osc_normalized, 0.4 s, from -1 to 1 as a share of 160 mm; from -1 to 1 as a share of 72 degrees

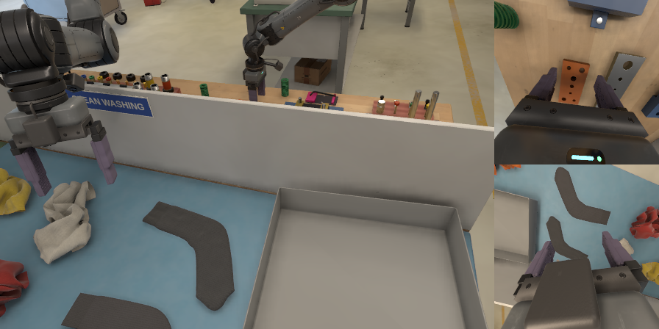R 598 -221 385, 24 0 -97, 0 -100 0, 94. L -114 177 52, 0 0 -100, 86 -52 0, 72. Base. Camera 1017 15 727, -75 6 -66, 16 98 -9

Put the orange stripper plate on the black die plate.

[0.000, 0.000, 0.000, 0.000, 0.000, 0.000, -1.00, -0.130, -0.178, -0.081, 0.000, 0.000, -0.006, -0.53, 0.000, 0.000, 0.000]
